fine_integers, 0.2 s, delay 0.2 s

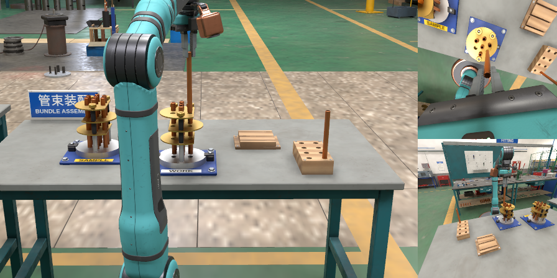R 477 -250 381, 0 0 -100, 19 -98 0, 15. Base. Camera -1176 277 680, 89 -32 -32, -34 -94 0
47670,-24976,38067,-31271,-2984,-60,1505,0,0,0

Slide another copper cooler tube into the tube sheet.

47703,-24968,37090,-31273,-2980,-62,6,17,-7,0
